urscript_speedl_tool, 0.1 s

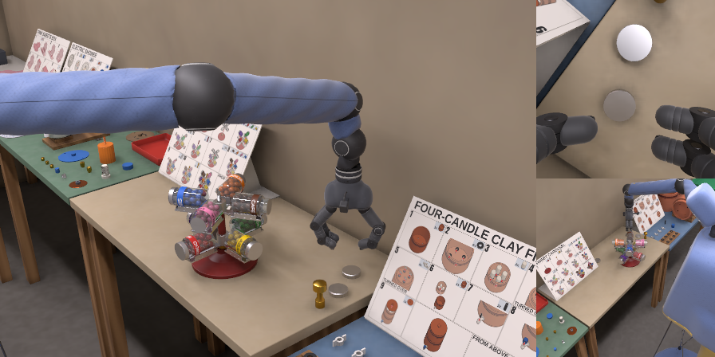R 152 816 1399, -1 100 0, -95 -1 30, 48, tips 0 -36 159, 15 35 161, -15 35 161. Base. Camera 899, -2 41 91, 100 5 0

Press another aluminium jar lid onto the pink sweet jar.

speedl(in_tool([-0.010, -0.016, 0.006, 0.00, 0.00, 0.00]), a=5)
rq_move(174)
set_thumb([0.000, 0.000, 0.000])
set_index([0.000, 0.000, 0.000])
set_middle([0.000, 0.000, 0.000])
set_base([0.000, 0.000, 0.00])
